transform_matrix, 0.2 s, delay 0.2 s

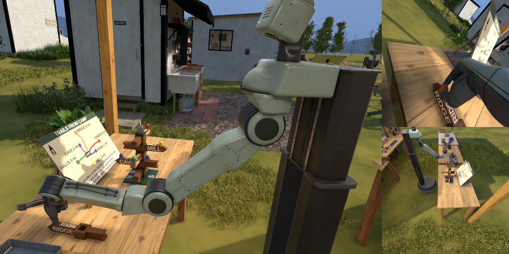R 796 -144 52, 3 -4 -100, 41 -91 5, 3, tips 19 42 147, 21 75 149, 8 54 76, -14 52 67. Base. Camera 341 668 740, -8 -94 -33, -100 7 5
matrix: 0.911 0.412 0.030 0.796 0.413 -0.910 -0.036 -0.144 0.013 0.046 -0.999 0.052; gripper: 0.003; thumb: 0.019 0.042 0.147; index: 0.021 0.075 0.149; middle: 0.008 0.054 0.076; ring: -0.014 0.052 0.067
base: 0.000 0.000 0.000

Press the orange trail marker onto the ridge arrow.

matrix: 0.911 0.412 0.017 0.795 0.413 -0.910 -0.031 -0.146 0.003 0.036 -0.999 0.051; thumb: 0.019 0.040 0.147; ring: -0.014 0.052 0.068
base: 0.000 0.000 -0.001
